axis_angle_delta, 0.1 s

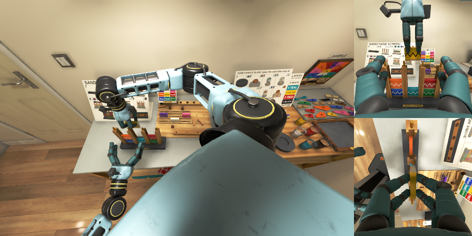R 472 -139 271, 1 -6 -100, 66 -75 5, 7, tips 19 -11 130, 19 12 131, -19 11 130, -19 -11 130. L 398 -54 249, 65 -75 9, -75 -66 0, 110, tips 19 63 131, 19 -63 131, -19 -63 131, -19 63 131. Base. Head -49 55. Camera 101 -54 761, 37 -43 -82, -75 -66 0

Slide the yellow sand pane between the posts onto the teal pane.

right position: 0.4 0.2 -1.5; rotation: -0.55 0.84 -0.01 3.6; gripper: 0.0; thumb: 0.0 1.0 -0.4; index: 0.0 -1.6 -0.7; middle: 0.0 -1.5 -0.7; ring: 0.0 1.5 -0.7
left position: 0.0 0.0 0.0; gripper: 11.0; index: 0.0 0.0 0.0; middle: 0.0 0.0 -0.1; ring: 0.0 0.0 0.0
base: 0.0 0.0 0.0
